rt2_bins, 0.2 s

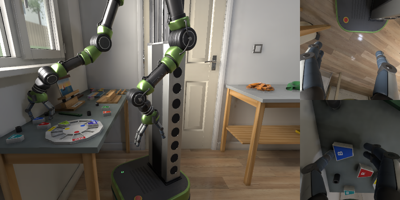R 576 -151 765, -2 1 -100, -95 31 2, 71, tips 0 -47 145, 12 41 146, -12 41 146. L 112 219 684, 0 0 -100, -100 5 0, 126, tips 0 75 145, 12 -74 147, -12 -74 147. Base. Camera 477 864 1089, -47 -84 -26, -87 49 -1

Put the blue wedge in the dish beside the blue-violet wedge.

0 128 128 128 128 128 128 129 128 130 128 128 126 128 128 126 128 128 128 128 128 128 128 0 128 128 128 128 128 128 128 128 128 128 128 128
